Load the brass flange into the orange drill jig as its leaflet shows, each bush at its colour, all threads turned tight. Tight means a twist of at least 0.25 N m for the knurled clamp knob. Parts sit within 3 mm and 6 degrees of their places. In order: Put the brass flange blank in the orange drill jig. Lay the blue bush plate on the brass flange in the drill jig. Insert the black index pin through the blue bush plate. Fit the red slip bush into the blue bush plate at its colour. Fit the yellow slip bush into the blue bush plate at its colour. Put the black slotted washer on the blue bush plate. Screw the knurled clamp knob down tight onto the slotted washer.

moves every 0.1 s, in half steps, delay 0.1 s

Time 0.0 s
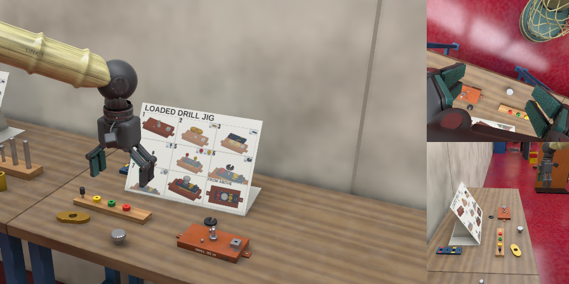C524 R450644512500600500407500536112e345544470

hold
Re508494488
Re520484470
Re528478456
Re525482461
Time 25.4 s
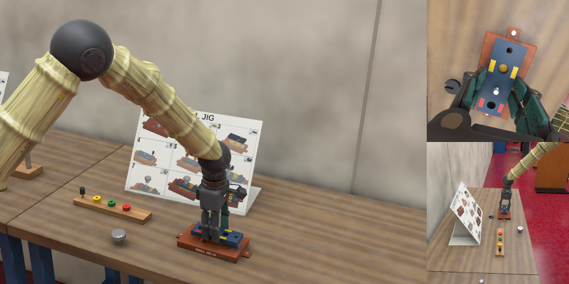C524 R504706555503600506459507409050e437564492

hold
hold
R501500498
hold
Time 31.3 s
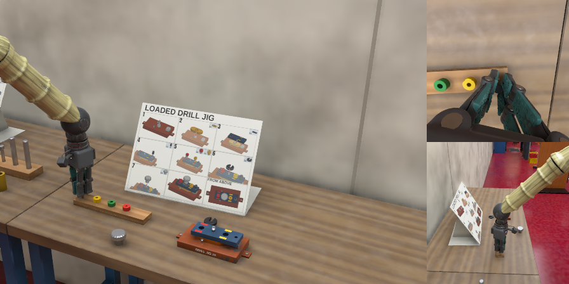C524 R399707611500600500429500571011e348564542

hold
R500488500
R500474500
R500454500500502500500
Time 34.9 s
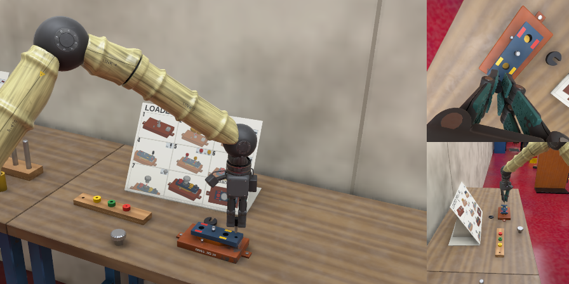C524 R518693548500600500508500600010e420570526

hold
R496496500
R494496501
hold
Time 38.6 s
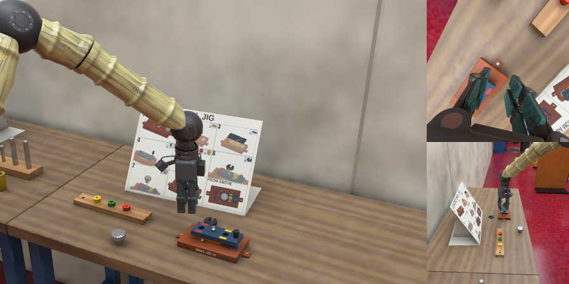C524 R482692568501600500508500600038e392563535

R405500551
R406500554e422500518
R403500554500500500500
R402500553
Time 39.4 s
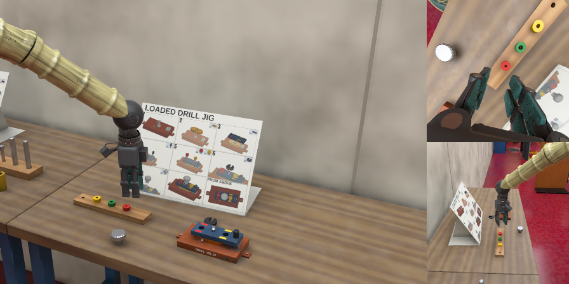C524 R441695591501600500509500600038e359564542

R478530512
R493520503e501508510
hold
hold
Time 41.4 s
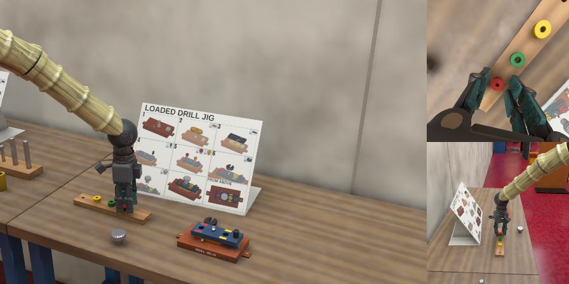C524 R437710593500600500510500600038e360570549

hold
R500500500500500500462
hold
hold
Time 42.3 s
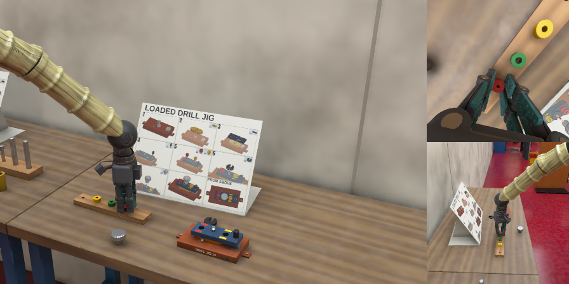C524 R437710593500600500510500600020e360570549

R499460497
R504444498500502500500
R516428489500504500500e480478475
R532424480500508500500
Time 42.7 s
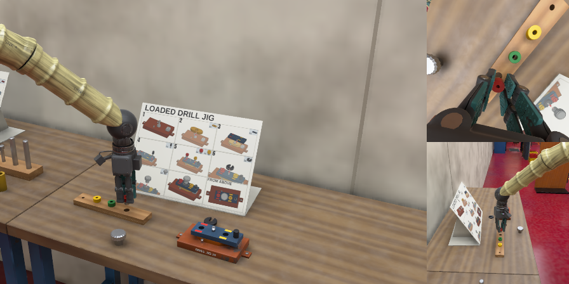C524 R437700593500600500511500599020e358567545

R555440466500510500500
R576464456500512500500
R586486451500512500500
R587498449500512500500
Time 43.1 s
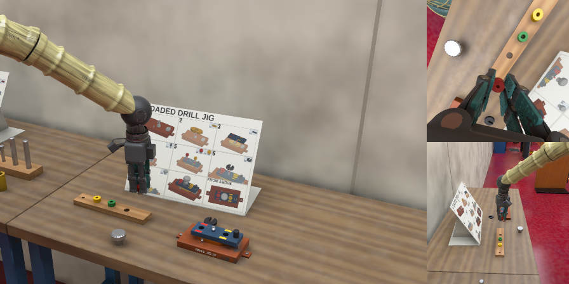C524 R451689585500600501519499598020e361562540

R587500447498512499500e561506501
R587498447498512499500e558508502
R586500448500512500500e563508495
R586500448501512498500
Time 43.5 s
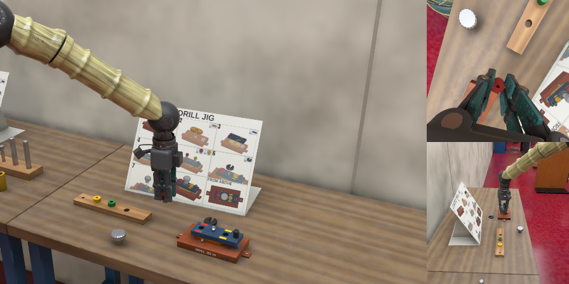C524 R470689573500600500527500596020e375563539

R586502448499512497500
R582508450498514499500
R568522461500512500500
R550532470501510498500
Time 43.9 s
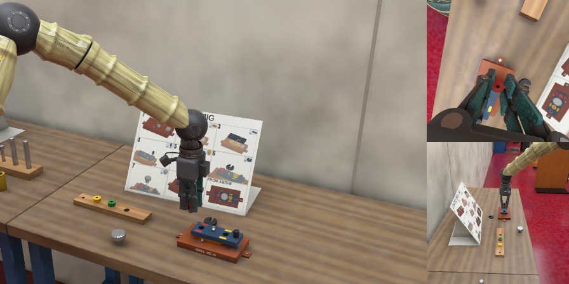C524 R489691562499600500537500593020e390565537

R527530484499508497500
R509522494
R498510499500502500500
hold
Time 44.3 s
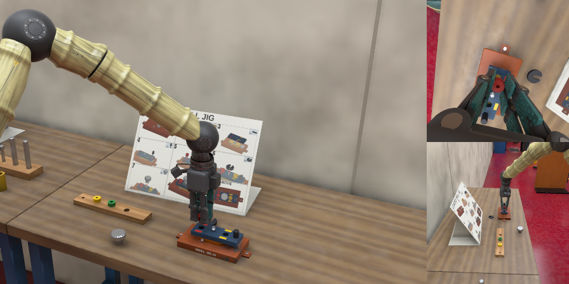C524 R494697559500600500541500591020e398569538

hold
hold
hold
hold
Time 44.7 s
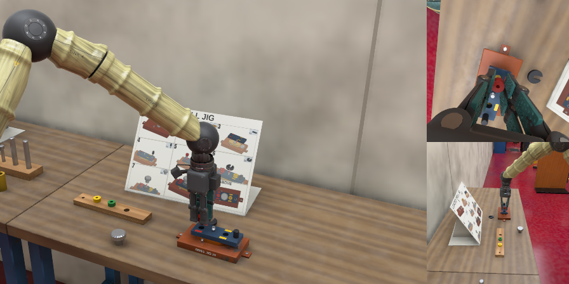C524 R494697559500600500541500591020e399569538

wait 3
R498506499
R498514499
R498520499
R498520499
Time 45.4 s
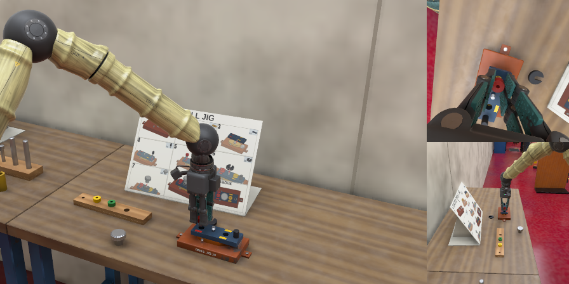C524 R494699559500600500541500591020e399569538

R497518501
R497516501
hold
hold
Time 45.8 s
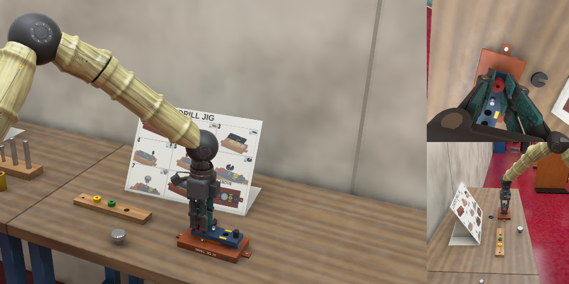C524 R494703559500600500541500591020e401571539

R498500499
hold
R497500501500500500514
hold
hold
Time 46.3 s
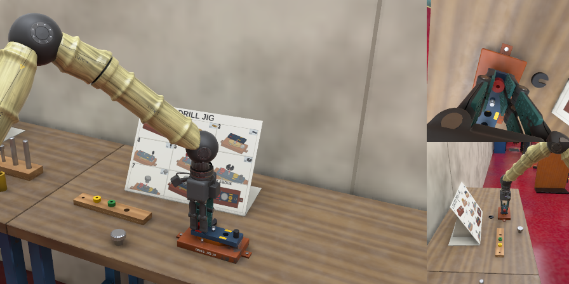C524 R494703559500600500541500591020e401571539

hold
R501496498
R500486500
R497474501500500500504
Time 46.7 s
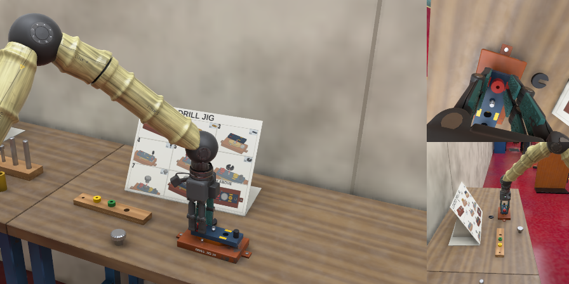C524 R494703559500600500541500591034e401571539

R487460506e471486500
R472452513
R444460531
R420476543
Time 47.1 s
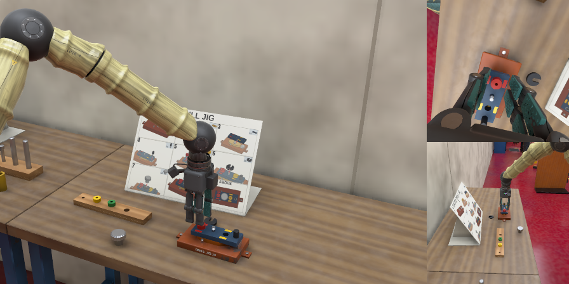C524 R491696561500600500541500591038e395568539

R405488551
R404496552500502500500
R404500552e416500520
R404500552e417504518
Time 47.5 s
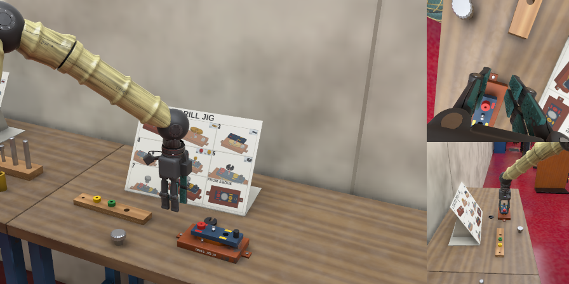C524 R472692571501600500542500591038e378565541

R403500554e420502513
R404498552e422504509
R404498552
R403500554
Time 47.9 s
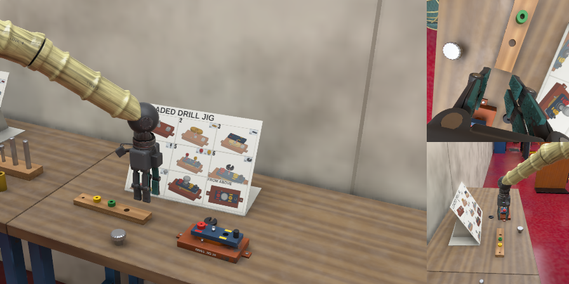C524 R451692583501600500542500591038e359566545

R404500552
R405500551e453490484
R407502552e486472467
R410506551e502470468
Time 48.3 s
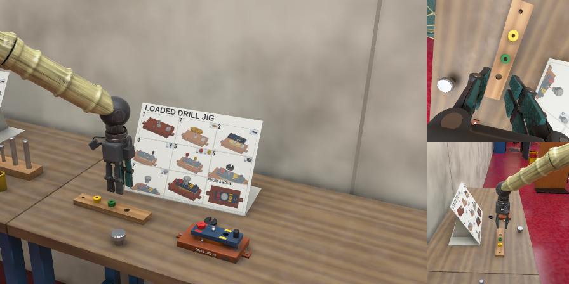C524 R430693595501600500542500591038e344566544

R422520543502502501500e505486484
R440534535e514496497
R465534520e518502505
R488526507e515504507
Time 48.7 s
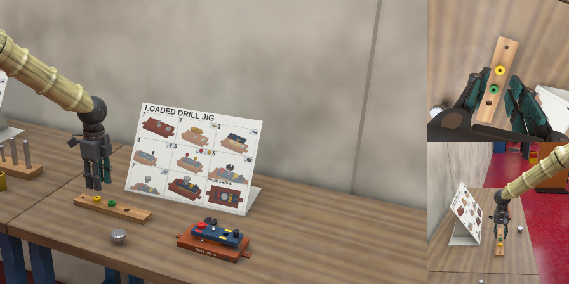C524 R413697604501600500543500590038e344563540

R498514499
hold
hold
hold
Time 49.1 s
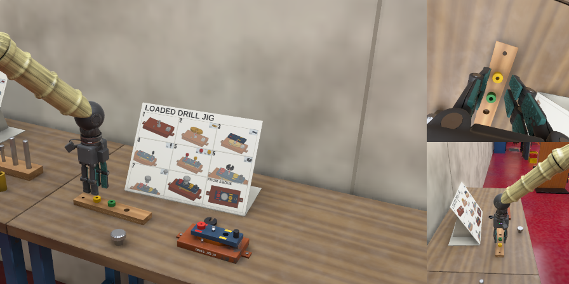C524 R411701605500600500543499590038e346564541

hold
R500500500
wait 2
R501510498
R501520498
R500532500
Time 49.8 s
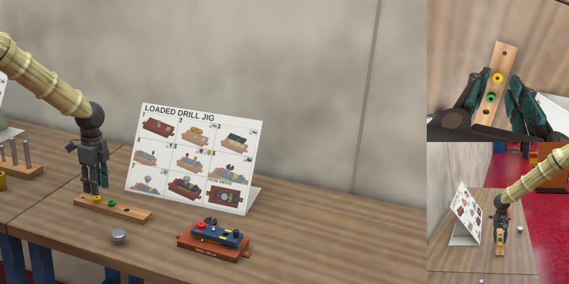C524 R412702605500600501543499590038e347564542

R500538500
R500534500
R500524500
R500512500
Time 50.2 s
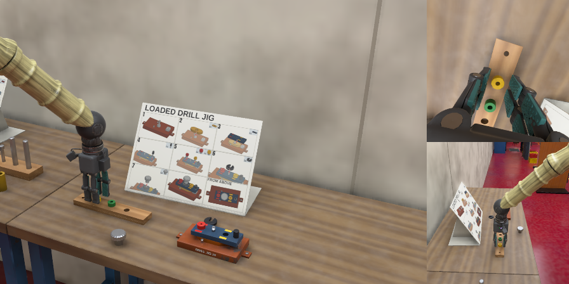C524 R412709605500600500543500590038e349567545

hold
R498498499
R498498499500500500462
hold
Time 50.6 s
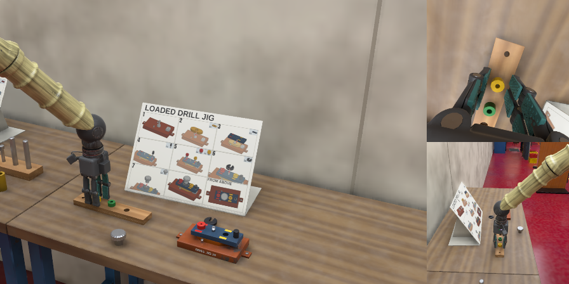C524 R412711605500600500543499590038e350568546

hold
hold
hold
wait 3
R500488500
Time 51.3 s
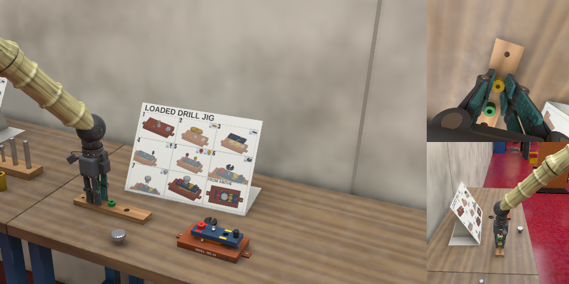C524 R412711605500600500543500590020e350568546

R500472500
R501452498
R505436496
R523424486
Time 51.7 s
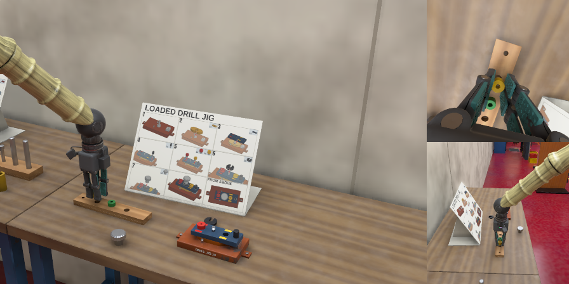C524 R412705605500600501543499590020e348565543

R546424473
R573446461
R590474453
R597494449497498501500
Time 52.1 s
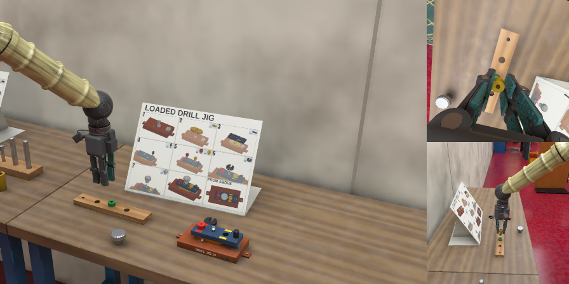C524 R422690599500600501543499590020e351558535

R597498446
R596498448
R596498448
R597500446
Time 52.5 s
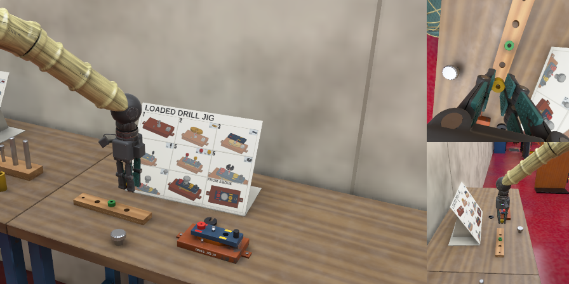C524 R443689588500600500542500591020e367556532

R597500446
R596498448
R597498449
R596500448
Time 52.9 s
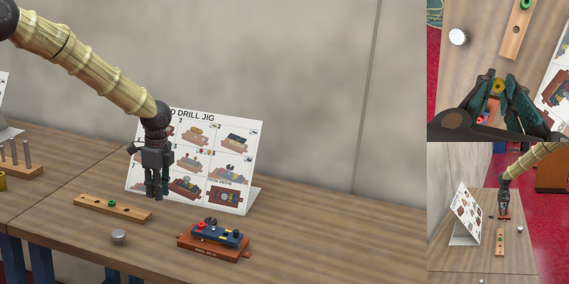C524 R465689576499600500542500591020e384556528

R595500449
R595498449
R595498449
R597500446
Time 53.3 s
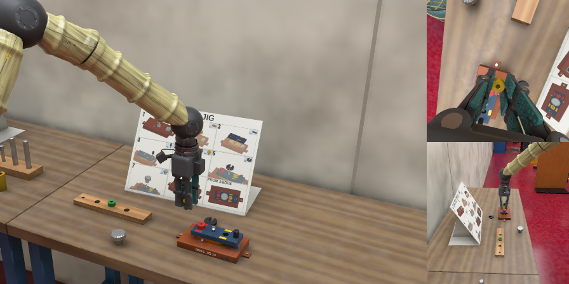C524 R486689565499600500542500591020e400558524

R594506446
R579520456
R558532469
R535532482
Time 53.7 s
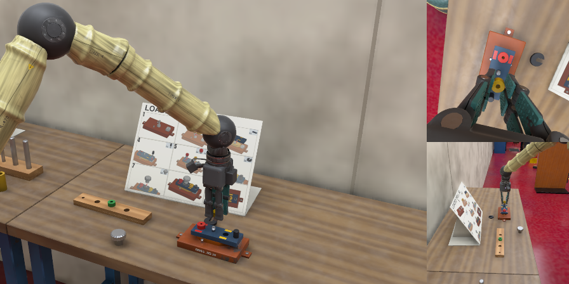C524 R506691554499600500542501591020e416563519

R512524493501498498500
R501512498
hold
R497498501
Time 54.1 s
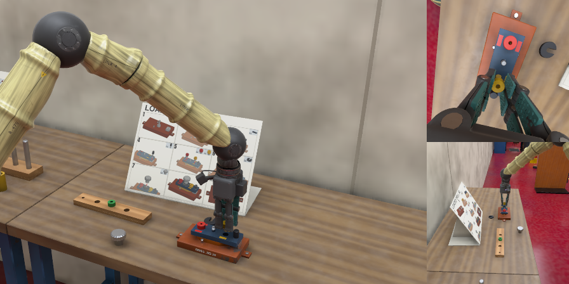C524 R511697551500600500541500591020e421566518

hold
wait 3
R496496500
hold
hold
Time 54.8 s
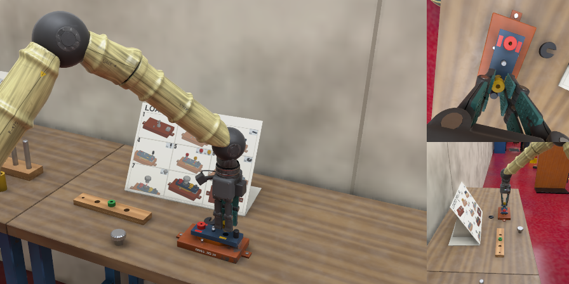C524 R511697552500600500541500591020e421566518

hold
hold
R498504499
R497510501
R497514501
